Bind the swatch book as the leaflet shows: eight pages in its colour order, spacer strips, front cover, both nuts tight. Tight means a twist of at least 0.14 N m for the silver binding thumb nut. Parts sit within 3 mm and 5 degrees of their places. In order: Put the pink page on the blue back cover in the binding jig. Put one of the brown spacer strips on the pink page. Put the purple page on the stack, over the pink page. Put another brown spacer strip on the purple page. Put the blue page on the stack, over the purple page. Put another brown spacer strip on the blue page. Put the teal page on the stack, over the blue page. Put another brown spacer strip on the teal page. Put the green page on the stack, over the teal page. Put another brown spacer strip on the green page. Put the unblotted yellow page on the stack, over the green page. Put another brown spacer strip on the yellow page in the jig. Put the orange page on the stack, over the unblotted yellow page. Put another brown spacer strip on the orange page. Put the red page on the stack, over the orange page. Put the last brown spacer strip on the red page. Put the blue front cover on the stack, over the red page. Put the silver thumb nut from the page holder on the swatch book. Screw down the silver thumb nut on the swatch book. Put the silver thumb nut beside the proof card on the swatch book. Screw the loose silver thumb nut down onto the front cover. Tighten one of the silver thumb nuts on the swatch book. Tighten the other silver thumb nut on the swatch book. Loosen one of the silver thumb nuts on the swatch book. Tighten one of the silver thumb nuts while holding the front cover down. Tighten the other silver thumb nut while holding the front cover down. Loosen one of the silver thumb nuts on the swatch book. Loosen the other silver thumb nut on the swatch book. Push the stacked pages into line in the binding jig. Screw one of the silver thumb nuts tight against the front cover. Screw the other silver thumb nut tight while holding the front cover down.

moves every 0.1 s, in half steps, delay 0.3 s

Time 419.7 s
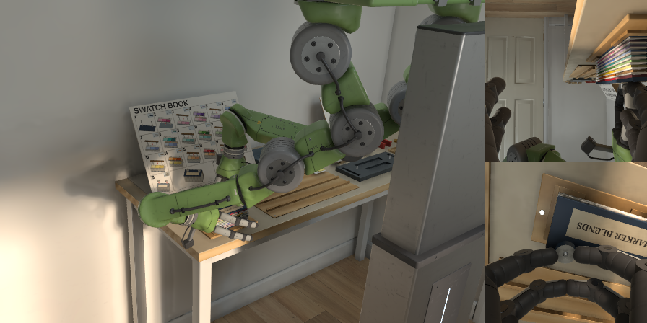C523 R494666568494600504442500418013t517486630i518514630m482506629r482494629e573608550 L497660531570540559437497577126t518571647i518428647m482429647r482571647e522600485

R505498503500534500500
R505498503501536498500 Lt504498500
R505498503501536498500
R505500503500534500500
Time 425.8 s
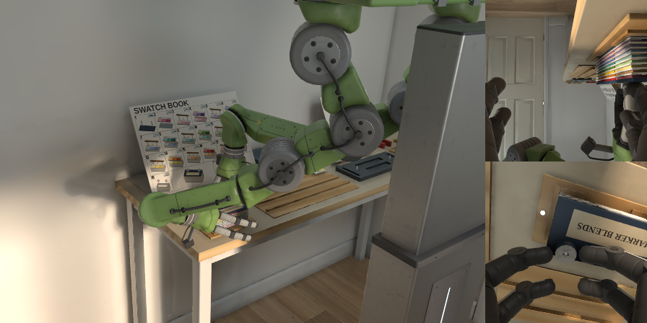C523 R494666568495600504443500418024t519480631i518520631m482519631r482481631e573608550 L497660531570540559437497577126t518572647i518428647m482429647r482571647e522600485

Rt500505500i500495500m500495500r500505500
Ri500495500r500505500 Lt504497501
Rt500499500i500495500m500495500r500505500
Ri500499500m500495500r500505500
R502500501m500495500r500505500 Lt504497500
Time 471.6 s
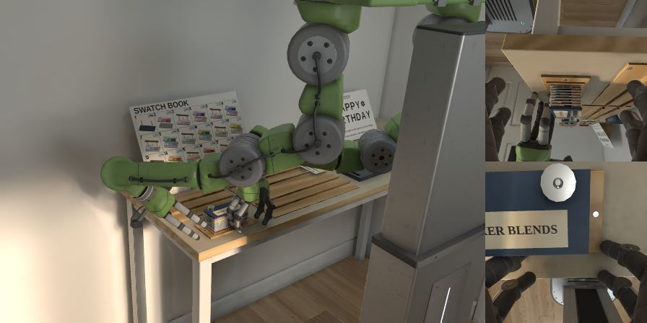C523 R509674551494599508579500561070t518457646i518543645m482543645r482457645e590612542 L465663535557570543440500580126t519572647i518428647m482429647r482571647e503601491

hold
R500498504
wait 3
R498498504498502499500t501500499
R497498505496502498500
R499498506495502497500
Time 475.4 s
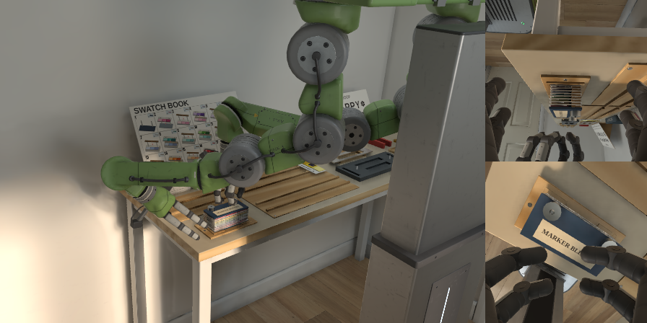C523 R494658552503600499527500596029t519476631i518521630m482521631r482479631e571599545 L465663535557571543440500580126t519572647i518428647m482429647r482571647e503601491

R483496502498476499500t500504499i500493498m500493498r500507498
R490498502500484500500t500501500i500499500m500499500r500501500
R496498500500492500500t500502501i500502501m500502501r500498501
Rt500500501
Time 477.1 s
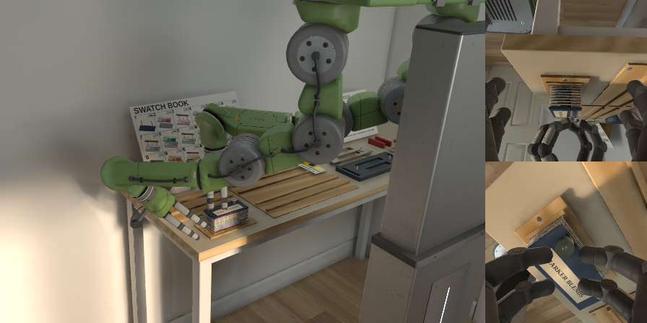C523 R487663554507600500495500600023t519481630i518520630m482519631r482480631e559593546 L465663535557570543440500580126t519572647i518428647m482429647r482571647e503601491

R503510499
hold
hold
hold
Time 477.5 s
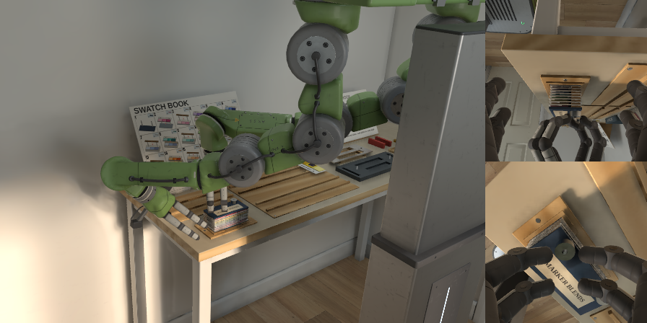C523 R487665553507600500495500600023t519481630i518520630m482519631r482480631e559593546 L465663535557570543440500580126t519572647i518428647m482429647r482571647e503601491

R505500498
Rt500504500i500497500m500497500r500503500
R503498499t500506500i500495500m500495500r500505500
Rt500506500m500495500
Rt500499500i500495500m500495500r500505500
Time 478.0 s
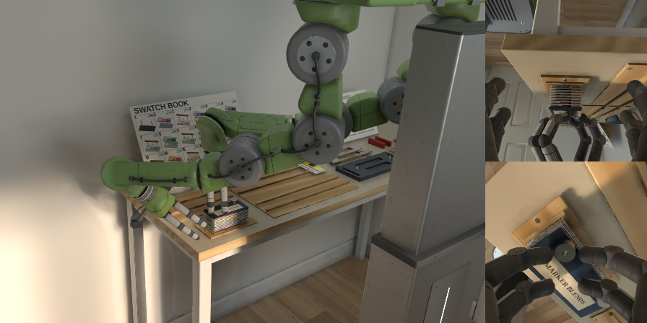C523 R487666553507600500495500600023t519481630i518520630m482519631r482480631e559594546 L465663535557570543440500580126t519572647i518428647m482429647r482571647e503601491

Ri500501500m500495500r500505500
Ri500501500m500495500r500505500
Ri500501500m500495500r500505500
Rm500495500r500505500
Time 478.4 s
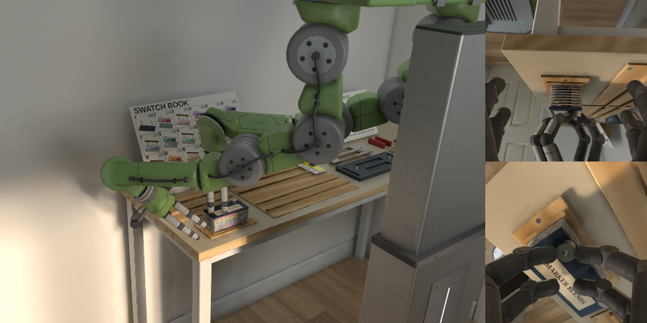C523 R487666553507600500495500600016t519484631i518516631m482514631r482486631e559594546 L465663535557570543440500580126t519572647i518428647m482429647r482571647e503601491

Rm500495500r500505500
Rm500495500r500505500
Rt500507497i500491495m500492495r500507495
Rt500504500i500497500m500497500r500503500
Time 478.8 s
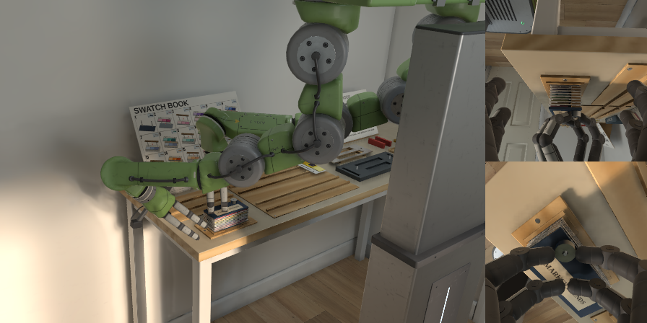C523 R487666553507600500495500600018t519483631i518517631m482508631r482492631e559594546 L465663535557570543440500580126t519572647i518428647m482429647r482571647e503601491

Rt500502500i500499500m500498499r500502499
Rt500506497i500491496m500490494r500510494
Rt500512493i500482489m500482487r500518487
Rt500515490i500477485m500477482r500523482
Rr500522483
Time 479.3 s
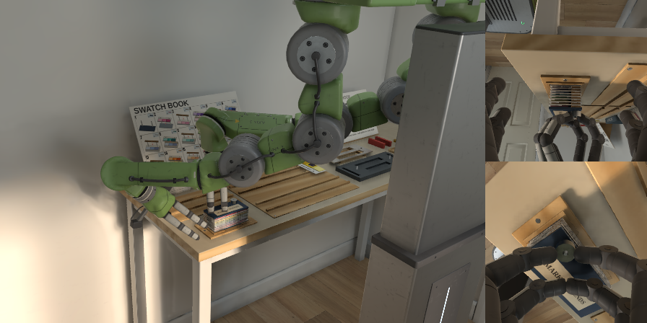C523 R487665553507600500495500600015t519485631i518516631m482506632r482493631e559594546 L465663535557570543440500580126t519572647i518428647m482429647r482571647e503601491

Rt500516490i500477485r500523483
hold
hold
R501500498500516500500
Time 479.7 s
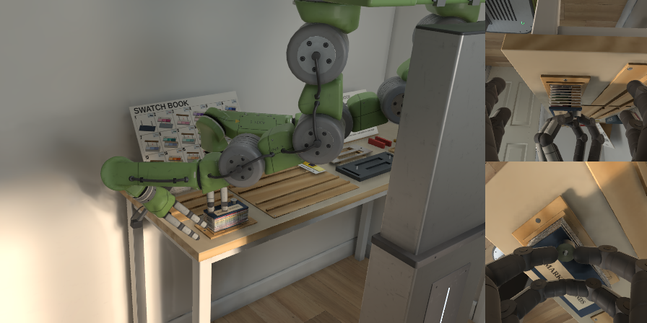C523 R487666553507600500495500600013t519486630i518515630m482505630r482495630e559594546 L465663535557570543440500580126t519572647i518428647m482429647r482571647e503601491

R502500496500532500500
R501500494500550500500
R498500490500566500500
R497500489500586500500
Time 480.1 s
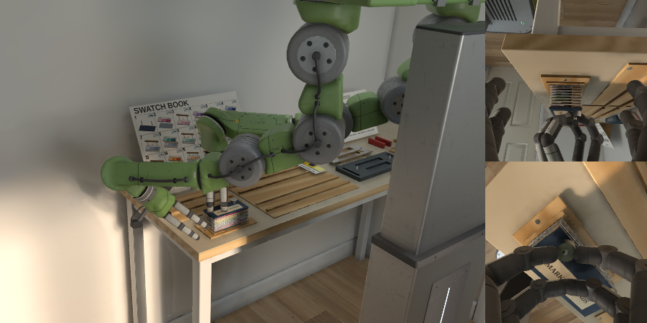C523 R487665553507600500503500600013t519486630i518515630m482505630r482495630e559594546 L465663535557570543440500580126t519572647i518428647m482429647r482571647e503601491

R495500488500600500500
R492500489500606500500
R489500490499608502500
R488500493499608502500
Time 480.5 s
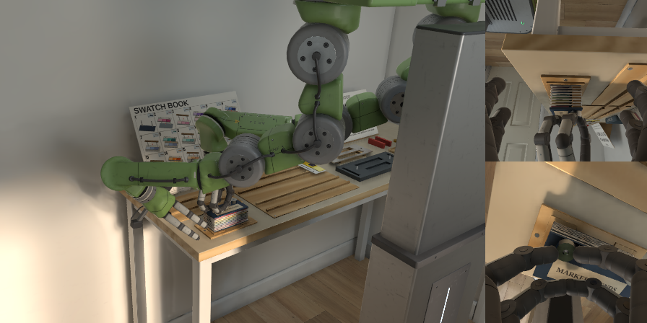C523 R486665550506600496554500584013t519486630i518515630m482505630r482495630e559595546 L465663535557570543440500580126t519572647i518428647m482429647r482571647e503601491

R488500496500606500500
R489500499500592500500
R492500503500576500500
R494500503500558500500
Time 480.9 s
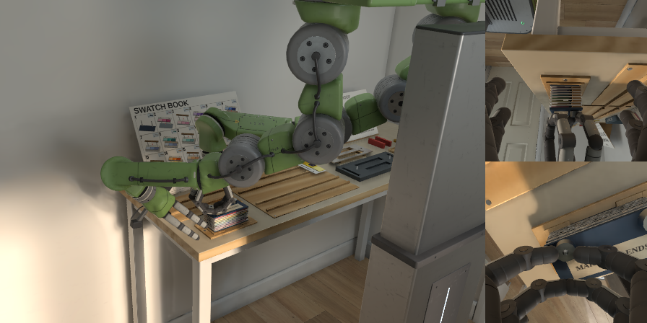C523 R483665548501600493598500520013t519486630i518515630m482505630r482495630e559597546 L465663535557570543440500580126t519572647i518428647m482429647r482571647e503601491

R496500503499542502500
R501500503499522502500
hold
hold
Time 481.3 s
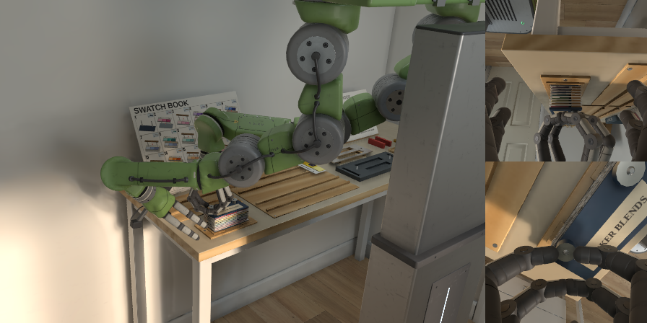C523 R480666549498600493595500468013t519486630i518515630m482505630r482495630e558598546 L465663535557570543440500580126t519572647i518428647m482429647r482571647e503601491

R502500501500514500500
R501500503500530500500
R498500504500542500500
R497500505500550500500
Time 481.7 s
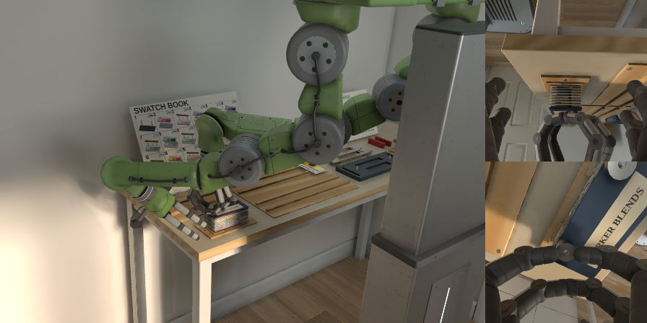C523 R480665549497600493592500461013t519486630i518515630m482505630r482495630e559598546 L465663535557570543440500580126t519572647i518428647m482429647r482571647e503601491

R499500506500552500500
R499500506500550500500
R499500506500546500500
R502500505499536502500
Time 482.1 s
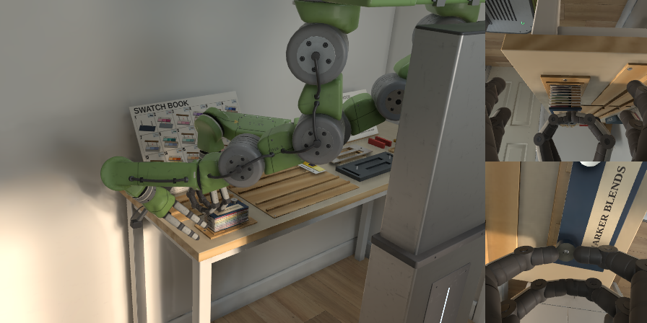C523 R479666550495600495574500433013t519486630i518515630m482505630r482495630e559598546 L465663535557570543440500580126t519572647i518428647m482429647r482571647e503601491

R503500504499520502500
hold
R504500500i501477485
R504500500500500500500i501477485
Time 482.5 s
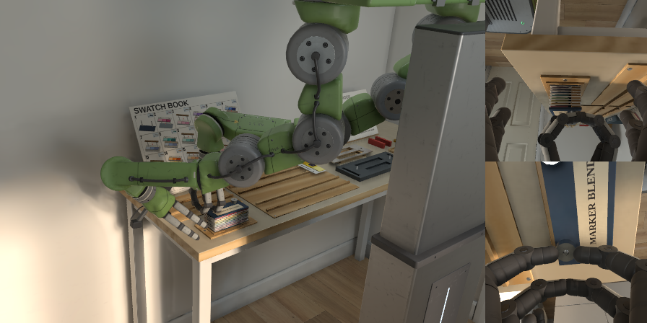C523 R478665551494600496551500414013t519486630i518515630m482505630r482495630e559599546 L465663535557570543440500580126t519572647i518428647m482429647r482571647e503601491

Ri501477485
R504500500500506500500i501477485
R504500502500520500500i501477485
R502500505500536500500i502477485
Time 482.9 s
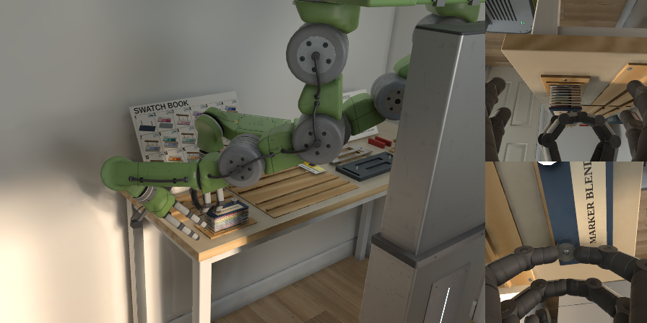C523 R478666551494600496550500413013t519486630i518515630m482505630r482495630e559599546 L465663535557570543440500580126t519572647i518428647m482429647r482571647e503601491

R503500508500548500500i502477485
R503500508500554500500i502477485
R503500508500554500500i502477485
R505500507500552500500i502477485
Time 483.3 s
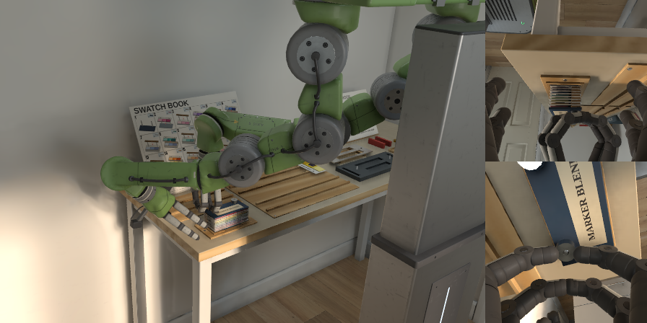C523 R477666552493600498532500405013t519486630i518515630m482505630r482495630e559599546 L465663535557570543440500580126t519572647i518428647m482429647r482571647e503601491

R506500505500546500500i502477485
R504500505500532500500i502477485
R504500500500514500500i502477485
Ri502477485
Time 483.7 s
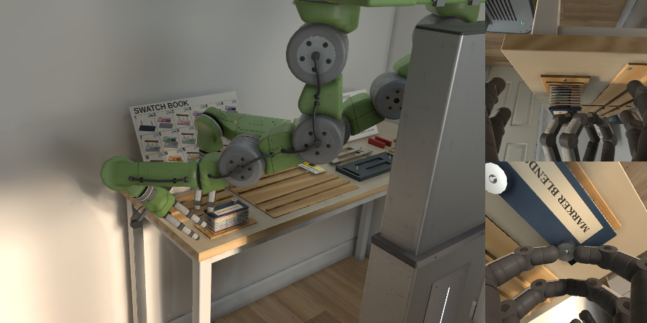C523 R477666554493600500493500400013t519486630i518515630m482505630r482495630e558599546 L465663535557570543440500580126t519572647i518428647m482429647r482571647e503601491

Ri502477485
Ri502477485
R504500500500508500500i502477485
R505500503500524500500i502477485
R506500505499538502500i502477485
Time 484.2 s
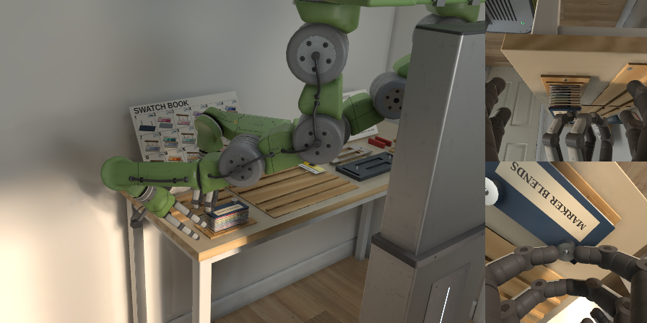C523 R477666554494600501483500402013t519486630i518515630m482505630r482495630e558599546 L465663535557570543440500580126t519572647i518428647m482429647r482571647e503601491

R506498505501550503500i502477485
R508500506502556501500i502477485
R508500506500558500500i502477485
R508500506500554500500i502477485
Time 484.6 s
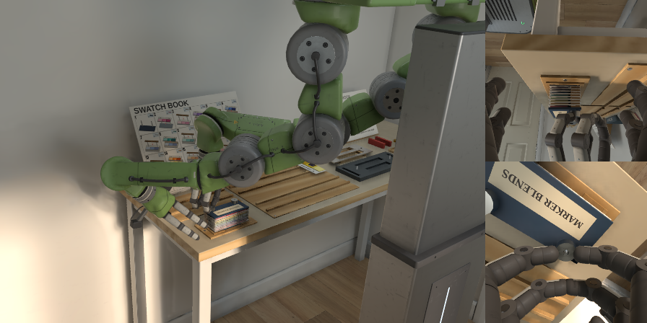C523 R477666555494600502467500405013t519486630i518515630m482505630r482495630e559599546 L465663535557570543440500580126t519572647i518428647m482429647r482571647e503601491

R509500505500548500500i502477485
R507500504500534500500i502477485
R504500500500516500500i502477485
Ri502477485
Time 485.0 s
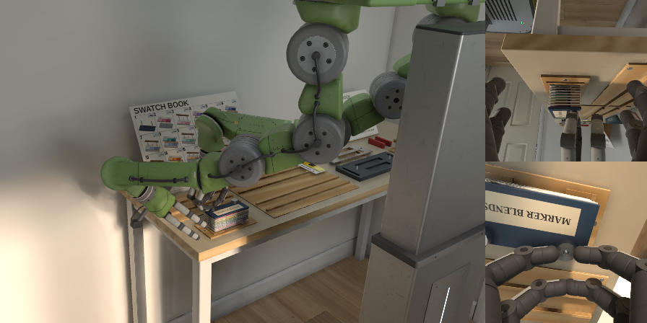C523 R478666556495600505432500427013t519486630i518515630m482505630r482495630e559600546 L465663535557570543440500580126t519572647i518428647m482429647r482571647e503601491

Ri503477485
Ri503477485
R503498499500508500500i503477485
R504500500500522500500i503477485
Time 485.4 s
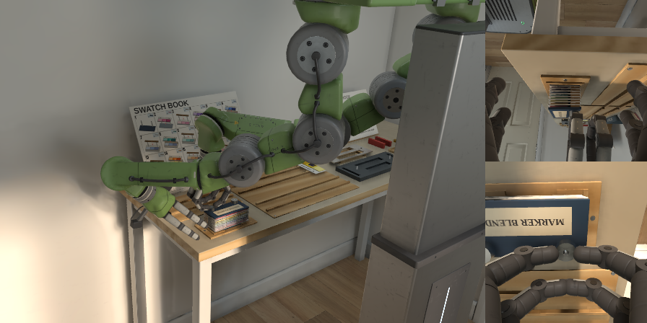C523 R479666557496600505421500439013t519486630i518515630m482505630r482495630e559600546 L465663535557570543440500580126t519572647i518428647m482429647r482571647e503601491

R508500502502538501500i503477485
R510498503502550501500i503477485
R511500501500556500500i503477485
R511500501499558502500i503477485
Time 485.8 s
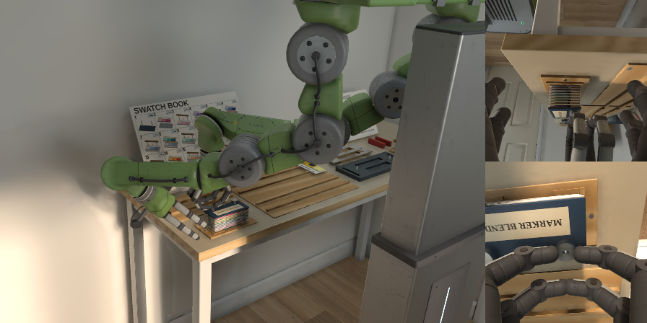C523 R480666557497600506415500448013t519486630i518515630m482505630r482495630e559599546 L465663535557570543440500580126t519572647i518428647m482429647r482571647e503601491

R511500501500554500500i503477485
R509500500500548500500i503477485
R507498499502534501500i503477485
R504498500502516501500i503477485
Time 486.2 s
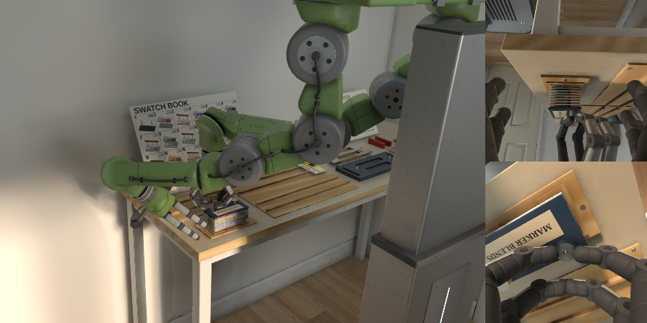C523 R481666558499600506401500487013t519486630i518515630m482505630r482495630e559600546 L465663535557570543440500580126t519572647i518428647m482429647r482571647e503601491

R503500499500506500500i503477485
Ri503477485
Ri503477485
R501500498500498500500i503477485
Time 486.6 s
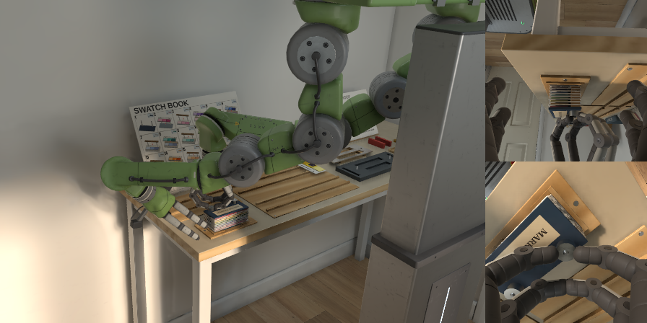C523 R482666558500600507400500507013t519486630i518515630m482505630r482495630e559600546 L465663535557570543440500580126t519572647i518428647m482429647r482571647e503601491

R501498498500492500500i503477485
R500498500502486501500t499516490i503477485
R500500500502486501500i503477485
R500500500500486500500i503477485
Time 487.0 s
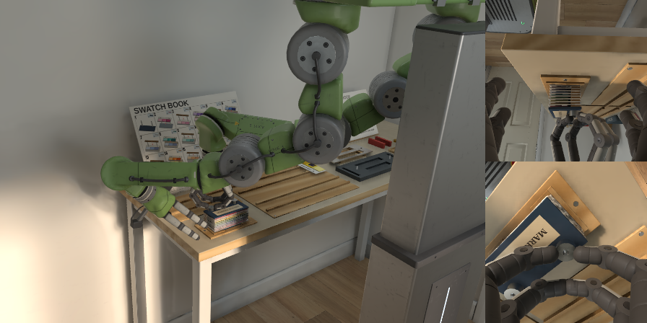C523 R482666558501600506400500506013t519486630i518515630m482505630r482495630e559600546 L465663535557570543440500580126t519572647i518428647m482429647r482571647e503601491

R500500500500486500500i503477485
R500500500500488500500i503477485
Ri503477485
Ri503477485
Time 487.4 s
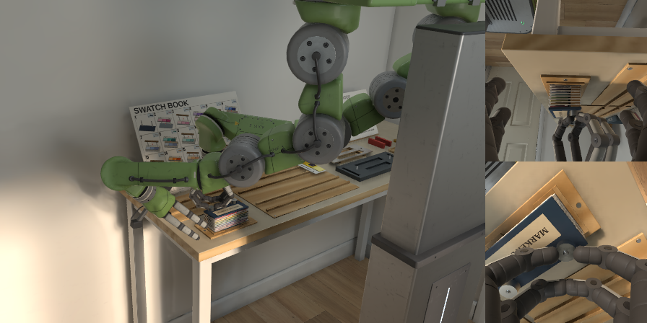C523 R482666558500600507400500495013t518486630i518515631m482505630r482495630e559600546 L465663535557570543440500580126t519572647i518428647m482429647r482571647e503601491

Ri503477485
Ri503477485
R503500499502502501500i503477485
R504500500502508501500i503477485
R504500500500512500500i503477485
R504500500500514500500t500515490i503477485
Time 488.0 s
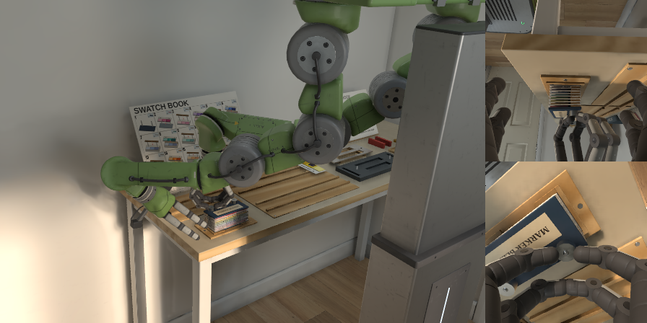C523 R482666558500600506400500492013t518486630i518515631m482505630r482495630e559600546 L465663535557570543440500580126t519572647i518428647m482429647r482571647e503601491

R504500500500514500500i503477485
R504500500500514500500i503477485
R504500500502512501500i503477485
Ri503477485
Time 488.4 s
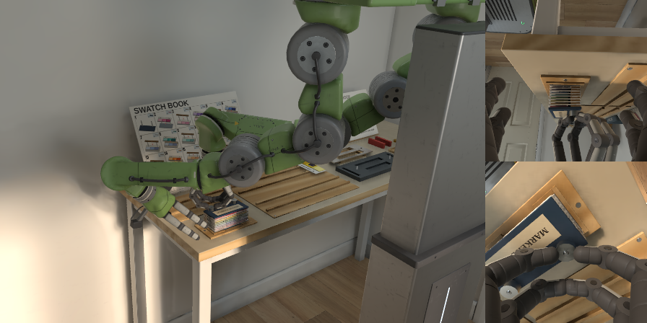C523 R482666558500600507400500500013t518486630i518515631m482505630r482495630e559600546 L465663535557570543440500580126t519572647i518428647m482429647r482571647e503601491

Ri503477485
Ri503477485
Ri503477485
R502500501500498500500i503477485
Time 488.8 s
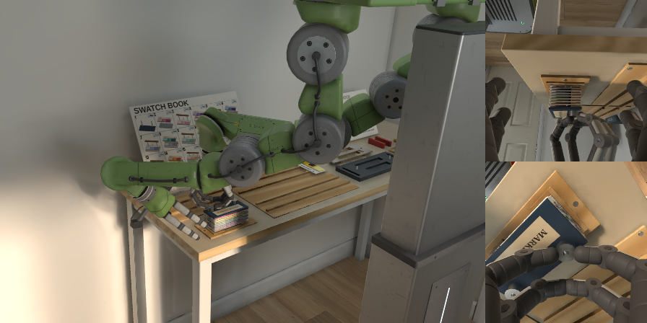C523 R482665558501600507400500507013t518486630i518515631m482505630r482495630e559600546 L465663535557570543440500580126t519572647i518428647m482429647r482571647e503601491

R502500501500492500500i503477485
R500500500500488500500i503477485
R500500500500486500500i503477485
R500500500500486500500i503477485
R500500500500488500500i503477485
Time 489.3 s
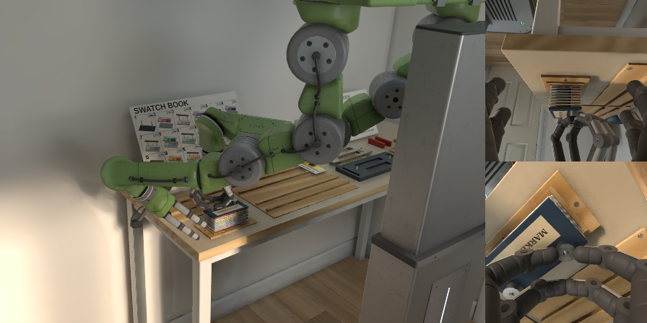C523 R482666558500600507400500503013t518486630i518515631m482505630r482495630e559600546 L465663535557570543440500580126t519572647i518428647m482429647r482571647e503601491

R502500501501490503500i502477485
Ri502477485
R503500499500498500500i502477485
Ri502477485
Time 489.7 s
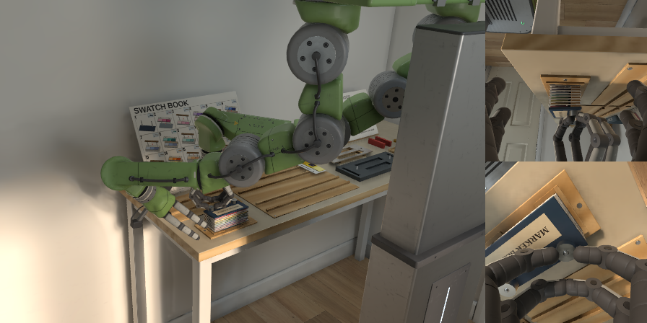C523 R482666558500600506400500493012t518486630i518515631m482505630r482495630e559600546 L465663535557570543440500580126t519572647i518428647m482429647r482571647e503601491

Ri502477485
Ri502477485
R503500499502504501500i502477485
R504500500502510501500i502477485
